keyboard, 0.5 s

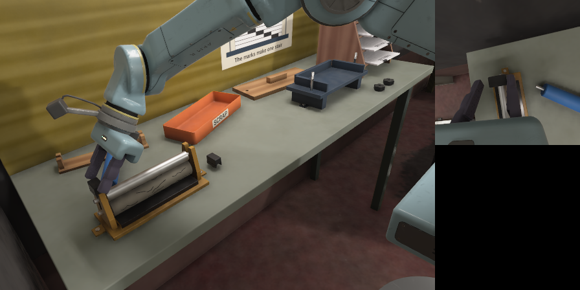R -237 302 432, -48 77 -42, -66 0 75, 43. Camera 410, -4 52 86, 100 7 0

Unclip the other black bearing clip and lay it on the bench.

> a2 f4 s3 x40
